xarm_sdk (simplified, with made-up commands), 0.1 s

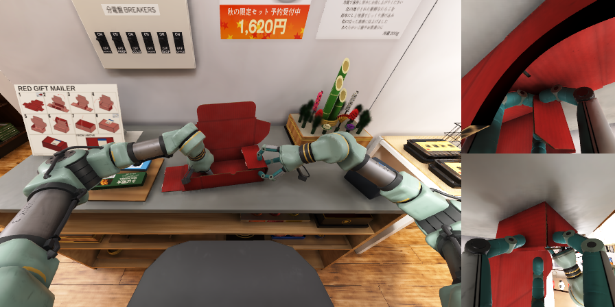R 521 -115 73, 33 72 -61, -62 65 44, 44, tips 0 -31 140, 31 17 144, -20 11 135. L 551 97 2, 34 -8 -94, -5 99 -10, 3, tips 0 11 130, 1 -8 131, -10 -4 133. Base. Head 0 42. Camera 106 -1 498, 74 0 -67, 0 -100 0
right.set_servo_cartesian([520.9, -115.2, 73.2, 144.3, 41.5, -161.7])
right.set_gripper_position(262)
right.move_thumb(0.0, -31.3, 139.9)
right.move_index(31.4, 16.8, 144.5)
right.move_middle(-19.9, 11.3, 134.5)
left.set_servo_cartesian([551.0, 97.4, 2.3, -173.7, 19.5, -175.1])
left.set_gripper_position(20)
left.move_thumb(0.0, 10.7, 130.1)
left.move_index(0.8, -8.1, 130.9)
left.move_middle(-9.7, -3.6, 132.6)
base.move(0.0, 0.0, 0.0)
head.move(-0.1, 41.9)

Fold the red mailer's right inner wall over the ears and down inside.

right.set_servo_cartesian([519.4, -106.9, 67.5, 146.5, 40.3, -157.7])
right.set_gripper_position(247)
right.move_thumb(0.0, -28.8, 132.7)
right.move_index(29.0, 16.4, 143.0)
right.move_middle(-21.1, 11.7, 129.8)
left.set_servo_cartesian([548.6, 96.1, -13.8, -173.8, 18.9, -175.7])
left.set_gripper_position(0)
left.move_thumb(0.0, 4.9, 128.7)
left.move_index(-0.5, 0.3, 126.4)
left.move_middle(0.3, 0.0, 126.5)
base.move(0.1, 0.1, 0.0)
